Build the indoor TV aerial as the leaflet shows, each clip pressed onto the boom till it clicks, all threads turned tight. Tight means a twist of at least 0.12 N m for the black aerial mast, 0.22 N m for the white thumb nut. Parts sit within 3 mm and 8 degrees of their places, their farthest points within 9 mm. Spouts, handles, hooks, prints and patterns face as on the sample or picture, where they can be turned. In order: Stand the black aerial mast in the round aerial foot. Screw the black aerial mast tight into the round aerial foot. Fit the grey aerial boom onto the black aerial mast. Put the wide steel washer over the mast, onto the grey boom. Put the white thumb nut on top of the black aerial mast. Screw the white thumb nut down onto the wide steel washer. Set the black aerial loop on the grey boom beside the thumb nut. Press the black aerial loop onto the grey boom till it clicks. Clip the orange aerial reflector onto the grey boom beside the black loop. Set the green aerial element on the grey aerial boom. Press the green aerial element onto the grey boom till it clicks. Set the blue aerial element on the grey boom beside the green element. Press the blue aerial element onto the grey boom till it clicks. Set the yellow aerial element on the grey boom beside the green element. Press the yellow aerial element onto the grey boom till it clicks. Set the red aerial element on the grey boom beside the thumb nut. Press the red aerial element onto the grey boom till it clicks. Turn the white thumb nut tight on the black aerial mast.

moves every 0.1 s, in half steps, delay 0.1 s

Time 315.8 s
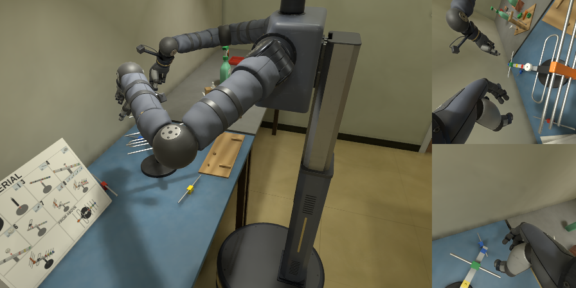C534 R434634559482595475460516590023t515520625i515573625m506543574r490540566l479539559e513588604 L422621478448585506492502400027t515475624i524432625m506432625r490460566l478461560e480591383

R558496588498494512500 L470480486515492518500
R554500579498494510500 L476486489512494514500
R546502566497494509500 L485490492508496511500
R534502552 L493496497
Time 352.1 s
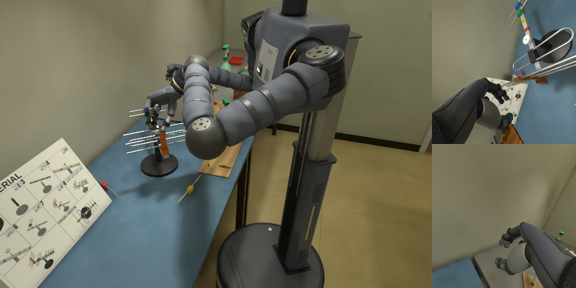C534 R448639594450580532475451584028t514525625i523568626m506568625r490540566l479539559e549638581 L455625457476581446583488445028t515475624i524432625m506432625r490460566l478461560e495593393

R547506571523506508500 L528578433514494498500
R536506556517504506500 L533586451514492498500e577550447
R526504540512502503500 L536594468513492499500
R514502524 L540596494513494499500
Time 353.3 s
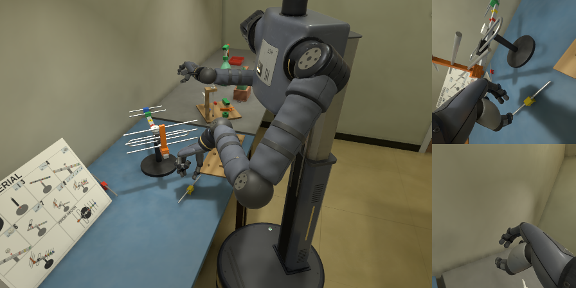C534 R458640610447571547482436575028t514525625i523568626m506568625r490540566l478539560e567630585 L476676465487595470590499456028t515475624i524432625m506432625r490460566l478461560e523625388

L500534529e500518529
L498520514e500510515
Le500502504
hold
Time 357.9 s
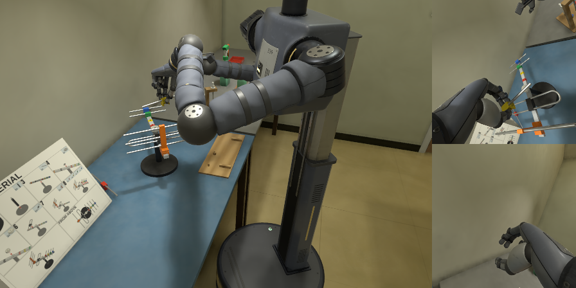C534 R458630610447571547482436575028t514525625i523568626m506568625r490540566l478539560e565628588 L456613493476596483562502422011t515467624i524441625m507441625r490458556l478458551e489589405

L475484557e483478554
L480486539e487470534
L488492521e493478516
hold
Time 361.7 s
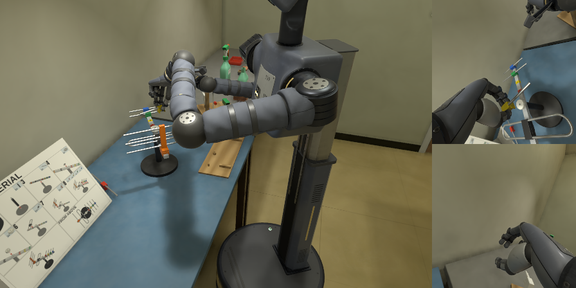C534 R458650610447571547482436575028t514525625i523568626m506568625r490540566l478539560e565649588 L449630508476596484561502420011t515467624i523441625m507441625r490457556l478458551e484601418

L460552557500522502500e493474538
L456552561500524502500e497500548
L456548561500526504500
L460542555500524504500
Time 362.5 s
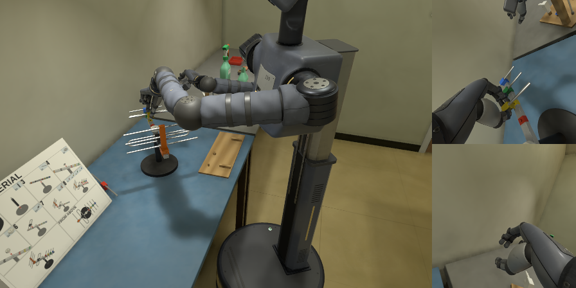C534 R458650610447571547482436575028t514525625i523568626m506568625r490540566l478539560e565649588 L433649531470595490536502407011t515467624i523441625m507441625r490457556l478458551e483601438

hold
hold
hold
hold
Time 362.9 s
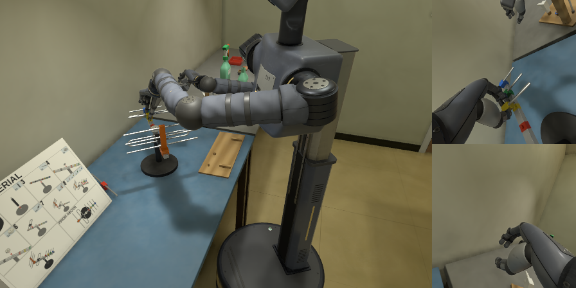C534 R458650610447571547482436575028t514525625i523568626m506568625r490540566l478539560e565649588 L432650533469595491534503406011t515467624i523441625m507441625r490457556l478458551e484602440

L502506500500500502500t501482494i499510496m499509496
L502514502500498504500
L502514502
L502510500
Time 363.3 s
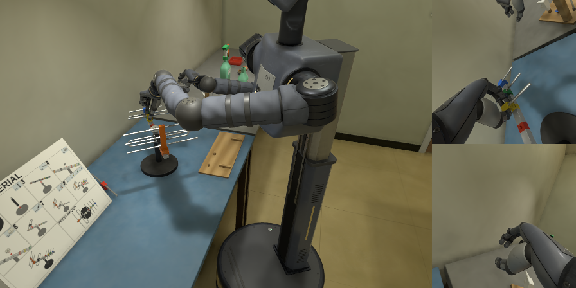C534 R458650610447571547482436575028t514525625i523568626m506568625r490540566l478539560e565649588 L432652533468594491535503406011t515467624i524441625m506441625r490457556l478458551e484603440

L500510498
L500510498
L500506500
L500502500
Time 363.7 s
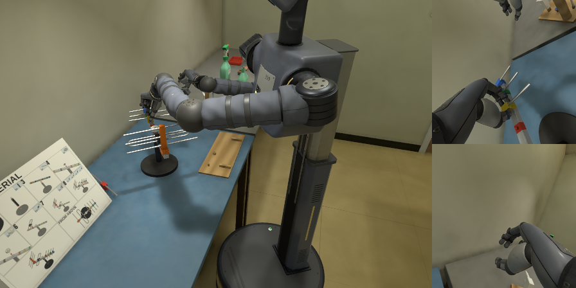C534 R458650610447571547482436575028t514525625i523568626m506568625r490540566l478539560e565649588 L432654533467594491535503406011t515467624i524441625m506441625r490457556l478458551e484604440

hold
hold
L500502500t501490497i499505498m500505498
Lt501500500i500501500m500501500
Lt500502500i500498500m500498500
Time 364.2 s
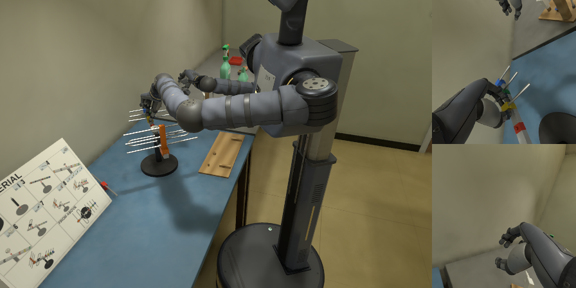C534 R458650610447571547482436575028t514525625i523568626m506568625r490540566l478539560e565649588 L432655533467594491535503406011t515467624i524441625m506441625r490457556l478458551e484604440

L500500498t500503500i500497500m500497500
L500490500498496504500t500503500i500496500m500496500
L500478500496490508500t500506500i500492500m500493500r500501502l500501501
L502472500t500504500r500500504l501502505
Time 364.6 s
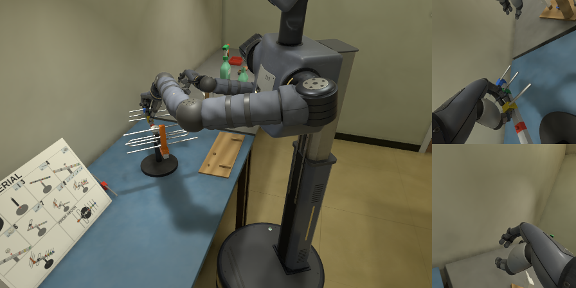C534 R458650610447571547482436575028t514525625i523568626m506568625r490540566l478539560e565649588 L432653533466593489537503407018t515471624i524438625m506437625r490457556l478458551e484604440

L502474496498498502500r500501503l500501504
L500482484494500500500r500502506l501502504e496480492
L499492476492500498500r500502505l500501504e496482488
L499500476492500496500r500500504l501501504e496486492
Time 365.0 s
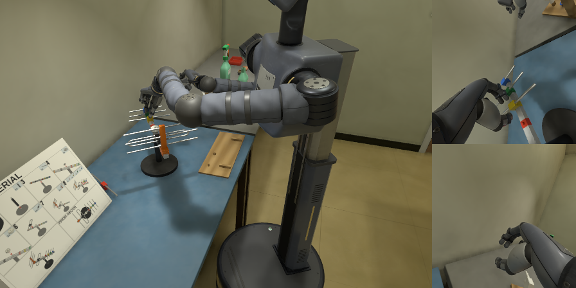C534 R458650610447571547482436575028t514525625i523568626m506568625r490540566l478539560e565649588 L432649531465592485539500408027t515474624i524432625m506432625r490459561l478461555e483600440

L501506480494500496500r500500502e498496492
L500514488496500498500r500500502
L500522494l500500501
L500528494498498498500
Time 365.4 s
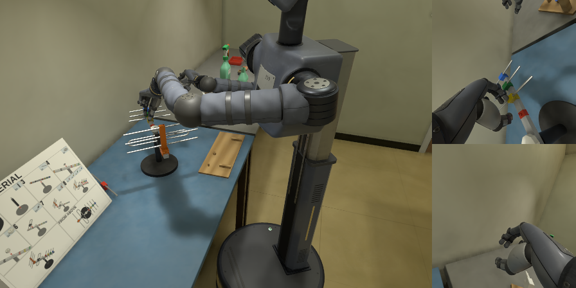C534 R458650610447571547482436575028t514525625i523568626m506568625r490540566l478539560e565649588 L432650527466593483538497408027t514474624i523432625m506432625r490459565l479461559e483599438

L498536492496498496500i501500501
L496544490
L496550486492498494500i502499502
L496552486
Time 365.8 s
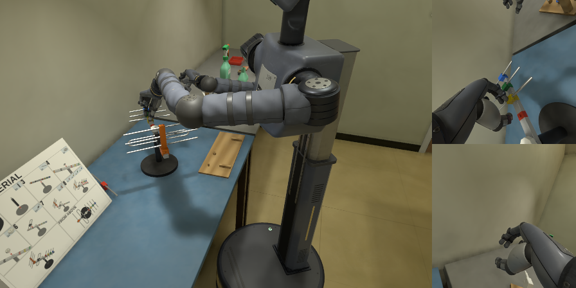C534 R459649610447570547482436575028t514525625i523568626m506568625r490540566l478539560e565649588 L432651528466593484539498408026t514474624i522434624m506432625r490459566l479461559e483600438

L496550486i503497502
L496536488492500496500i503497503
L496522490492500498500
L496508494494500500500i504497503
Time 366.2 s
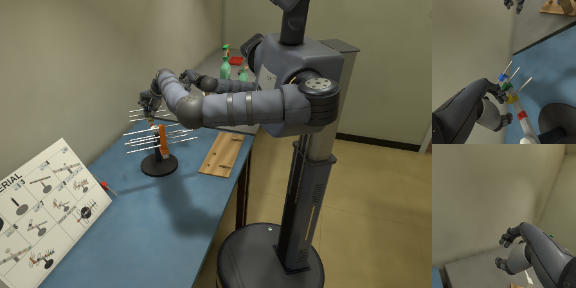C534 R458650610447570547482436575028t514525625i523568626m506568625r490540566l478539560e565649588 L432650528467593485539499408027t514474624i522433625m506432625r490459566l479461559e483600438

L498498498i504496502
L498496510498500502500i504497501
L499498522504500502500i503497500
L501504526506500502500i501498500
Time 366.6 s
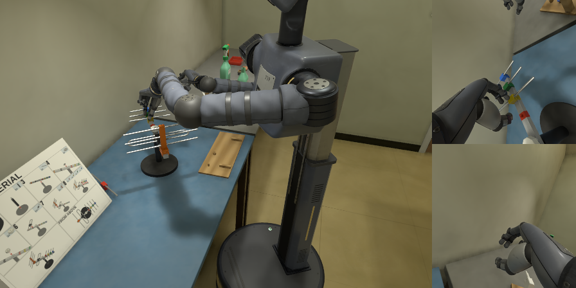C534 R458650610447571547481436575028t514525625i523568626m506568625r490540566l478539560e565649588 L431649529465592484539499408028t514474624i526431627m506432625r490459566l479461559e483600438

L501510524506500504500i499500499
L500520514i497502499
L500528504t501496500i497510499m500504500
L500522500502500500500i498508499m500505500
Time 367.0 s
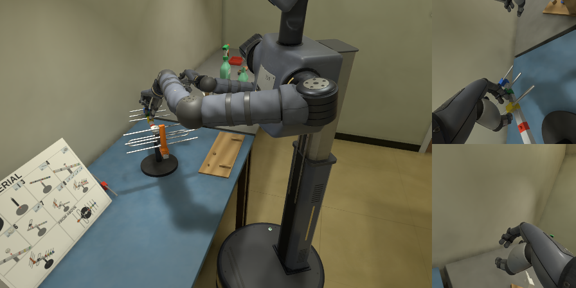C534 R458650610447571547482436575028t514525625i523568626m506568625r490540566l478539560e565649588 L432652533464592487539502408027t515474624i525431626m506432625r490459566l479461559e484602441

L500510498t500496500i499507500m500505500
L500504498t500496500i500506500m500505500
Lm500505500
Lt500496500i500506499m500505500
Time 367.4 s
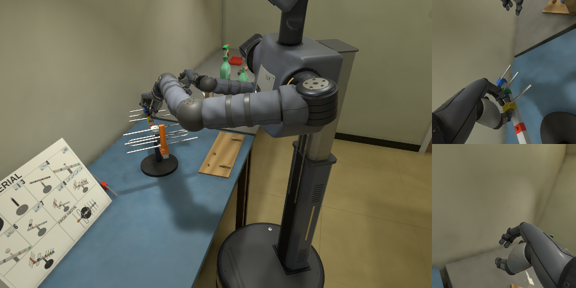C534 R458650610447571547482436575028t514525625i523568626m506568625r490540566l478539560e565649588 L432654533464592488539503408015t515470624i524440626m506439625r490459566l479461559e484604441

Lt500501500i500503499m500505500
L500504498t500495499i500504499m500502499
Lt501487496i499507498m500505497r500500498l500499498
L500500498t502479493i498510496m500507495r500500497l501500497
L500498498t502479493m499508496l501499497
L500498498i498511496m499509496r500500497l501499497e498490500
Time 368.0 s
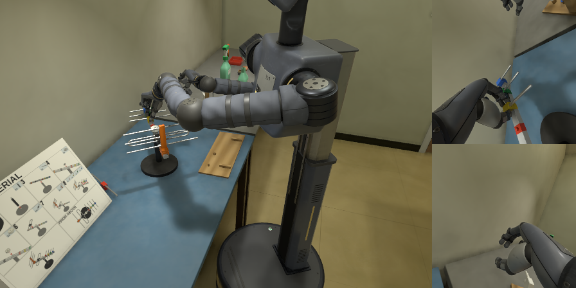C534 R458650610447571547482436575028t514525625i523568626m506568625r490540566l478539560e565649588 L432654533464592488539503408011t515468624i524443626m507441625r490459563l479461557e484604441

Lt502486496i499508498m499506498r500500497
Ll500500498
Li498508497r500500497l500500498
Ll500500498
hold
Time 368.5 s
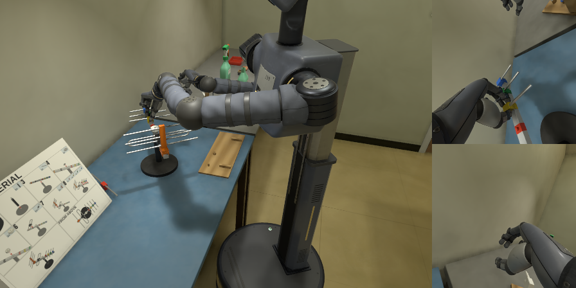C534 R458650610447571547482436575028t514525625i523568626m506568625r490540566l478539560e565649588 L431654533464592488539503408011t515468624i524443626m506441625r490459560l479460554e484603441

Lr500499498l500499498
Lt502483494i498510496m500508496
L502494500t502482494r499499498
Ll500499499
Lt502480493i498511496m499509496r499499499
L500496500t502478492i498512496m499510496
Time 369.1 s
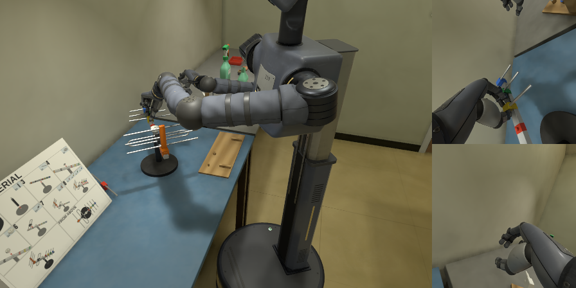C534 R458650610447571547481436575028t514525625i523568626m506568625r490540566l478539560e565649588 L432654533464592488539503408011t515468624i523443625m506442625r490458557l478458551e484602441

Lt502476491i498513495m499511495r500499499
Lt503474490
hold
L502498500t501486496i498507498m500506498
L502500500t499500500i499500500m500500501
L502502500t500502500i500498500m500498500
Lt500503500i500497500m500497500
R492488494500496498500 L500490498t500503500i500497500m500497499
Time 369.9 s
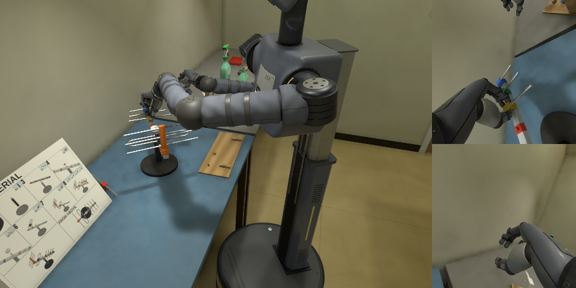C534 R458650610447571547482436575028t514525625i523568626m506568625r490540566l478539560e565649588 L432654533464592488539503408014t515470625i524441626m506440626r490457556l478458551e484603441

R474468485500486494500 L500470498t500506499i500490499m500492499r500501502l500501501
R455448477500478490500 L502452488t500504500i500492500m500494500r500501504l501503503
R439436470498470486500e434468558 L505442468t500502500i500494500m500495500r500503505l500501504
R429434462498466486500e422458564 L508440444500500502500r500501506l500501503
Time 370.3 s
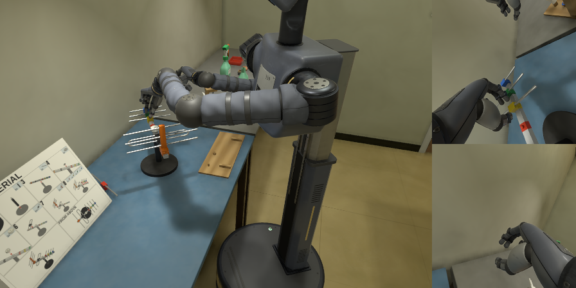C534 R452644607446573542472437573028t514525625i523568626m506568625r490540566l478539560e560647593 L432648532464592488539503408026t515474624i524433625m506433625r490458558l478459552e483600440

R425436454500466486500e412454560 L512442420500498506500l500499504
R426444446500466484500e409452551 L517446406500494508500r500500504l501501504
R426450440500466484500e407448543 L519450400500494508500l501501504
R428458434498466486500e409442535 L523454401500494508500r500500502
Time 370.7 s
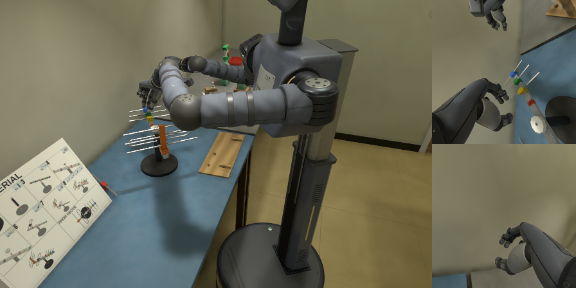C534 R437631597446579528448442563028t514525625i523568626m506568625r490540566l478539560e542637606 L434636517460591487540505409028t515475624i524432626m506432625r490460564l478460557e482593423

R430466428498466486500e411436529 L525458401500494508500
R434476422498466486500e415430524 L527462399500496508500r500500501
R440484416498466486500e422430516 L529468397498496508500
R448492416498468486500e430442506 L529474395498494508500
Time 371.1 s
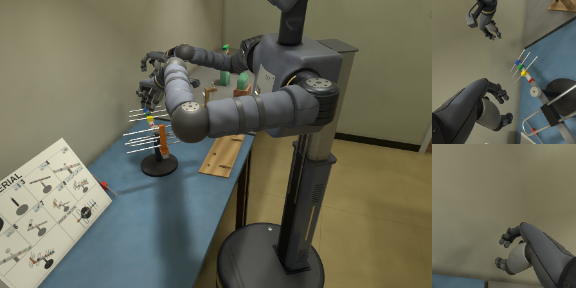C534 R422624582450585515428449547028t514525625i523568626m506568625r490540566l478539560e522623612 L439626496455588486543508410028t515475624i524432626m506432625r490460566l479461559e487589402

R458498423498472488500e438470492 L531482395500494508500
R468504435498476490500 L533494395500494508500
R475506447498480492500 L533508395500494508500
R485504466498488496500 L529520397500494508500
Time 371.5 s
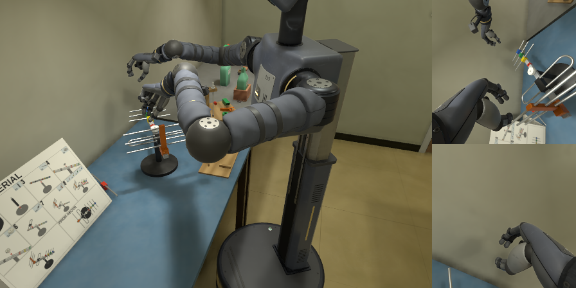C534 R413623565456590505415457531028t514525625i523568626m506568625r490540566l478539560e508616611 L446622473449585484546511412028t515475624i524432626m506432625r490460566l479461559e498588381

R494500484498494498500 L527534399500496508500e586520418
R498500496500498500500 L525544403500496508500
L523552405500494508500
L518554412498494508500
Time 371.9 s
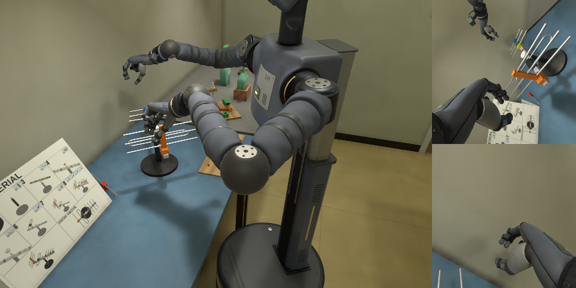C534 R410624561458591502413459526028t514525625i523568626m506568625r490540566l478539560e505618609 L451628451444581482548514414028t515474624i524432626m506432625r490460566l479461559e517593363

L514552424498496506500
L510542438500496506500
L507534452
L505522470500498502500
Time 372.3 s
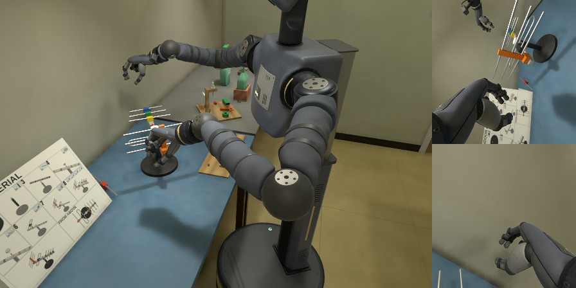C534 R410624561458591502413459526028t514525625i523568626m506568625r490540566l478539560e505618609 L454639434441578480551517415028t515475624i524432626m506432625r490460566l479461559e535599354

L502510486
hold
hold
hold
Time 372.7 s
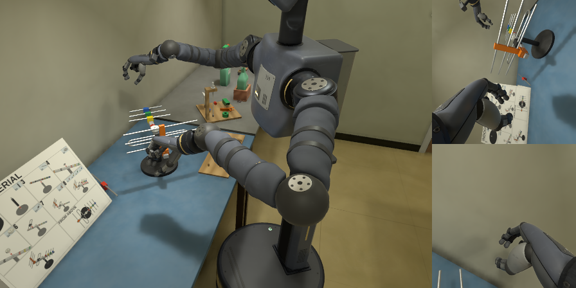C534 R410624561458591502413459526028t514525625i523568626m506568625r490540566l478539560e505618609 L455642430440578479551517416028t515475624i524432626m506432625r490460566l479461559e539600352

R491498476500492496500
R479500447500482492500
R468506423498474488500
R463514411498470486500
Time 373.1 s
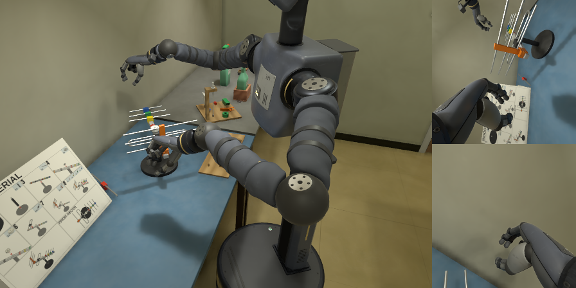C534 R409624555460592500410461521028t514525625i523568626m506568625r490540566l478539560e501620606 L455642430440578479551517416028t515475624i524432626m506432625r490460566l479461559e539600352

R463522407500466486500
R467532407500466486500
R473544411498468486500
R476552415498468486500
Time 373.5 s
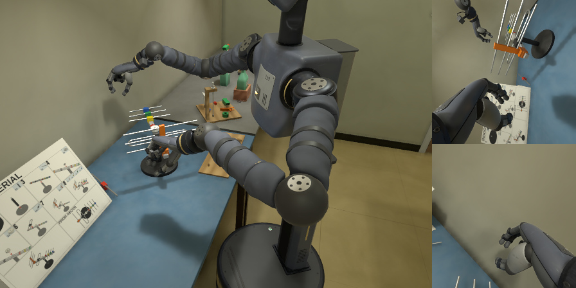C534 R401629535472596491404472498028t514525625i523568626m506568625r490540566l478539560e488625593 L455642430440578479551517416028t515475624i524432626m506432625r490460566l479461559e539600352

R478560419498466486500
R482564419498466486500
R486568422498468486500
R488570426498468486500
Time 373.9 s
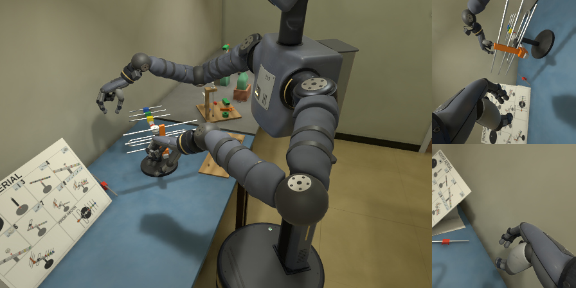C534 R397641517486598485405482474028t514525625i523568626m506568625r490540566l478539560e481630582 L455642430440578479551517416028t515475624i524432626m506432625r490460566l479461559e539600352

R488570426498468486500
R490572426498466486500
R490572424500466486500
R490572426500468486500
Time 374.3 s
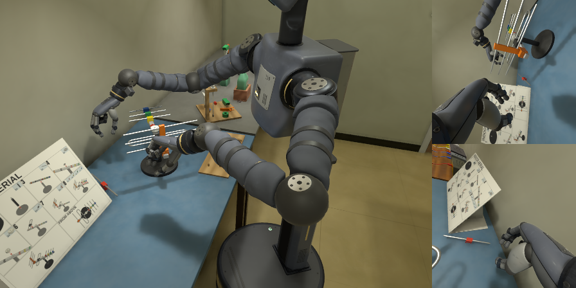C534 R395657501501599483413492452028t514525625i523568626m506568625r490540566l478539560e475632570 L455642430440578479551517416028t515475624i524432626m506432625r490460566l479461559e539600352

R490570426498468486500
R490570428498470486500
R490564434500476490500
R492556444500482494500
